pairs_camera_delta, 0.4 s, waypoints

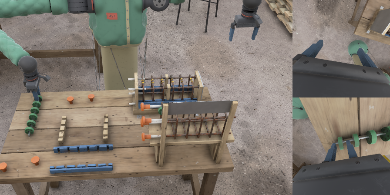R -585 -9 1642, -2 74 68, 8 68 -73, 32. L 490 -305 1562, -2 73 68, -99 7 -10, 110. Base. Camera 1154, 2 -74 -68

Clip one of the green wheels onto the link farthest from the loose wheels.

R: position x=+0 y=+0 z=+0 rotation rx=+0.0 ry=-0.1 rz=-0.1 grip=-32 | L: position x=+0 y=+0 z=+0 rotation rx=-0.1 ry=+0.0 rz=+0.0 | base forward=+0 left=+0 turn_left=+0.1
